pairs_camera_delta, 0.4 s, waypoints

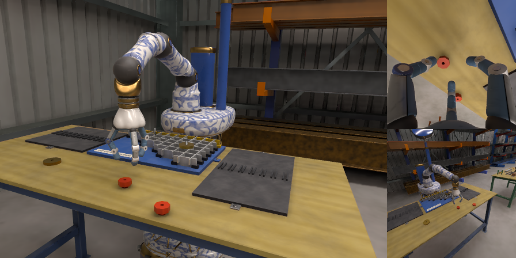R -187 81 794, -2 97 25, 100 4 -6, 66, tips 0 -41 146, 35 20 146, -35 20 146. Base. Camera 1207, 3 -97 -23

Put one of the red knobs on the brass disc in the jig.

position x=-16 y=+38 z=-17 rotation rx=-0.4 ry=-2.4 rz=-0.4 grip=+1 thumb thumb_x=+0 thumb_y=+1 thumb_z=+0 index index_x=+1 index_y=+0 index_z=+0 middle middle_x=+0 middle_y=+0 middle_z=+0 | base forward=+0 left=+0 turn_left=+0.0
